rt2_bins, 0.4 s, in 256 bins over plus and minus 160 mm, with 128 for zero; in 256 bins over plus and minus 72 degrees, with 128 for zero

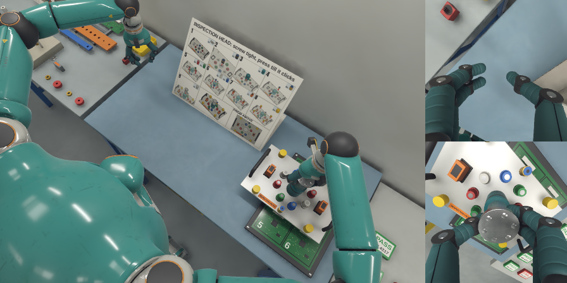R 452 -357 146, -1 0 -100, 69 -73 -1, 26, tips 0 -21 145, 12 23 147, -12 22 147. L 527 352 104, 1 0 -100, 70 -71 1, 30, tips 0 24 145, 12 -23 146, -12 -23 146. Base. Camera 99 -273 897, 36 24 -90, 60 -80 2

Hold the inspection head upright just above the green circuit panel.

0 177 122 128 128 128 128 232 128 128 128 128 128 128 128 128 128 128 128 128 128 128 128 195 128 128 128 128 128 128 128 128 128 128 128 128
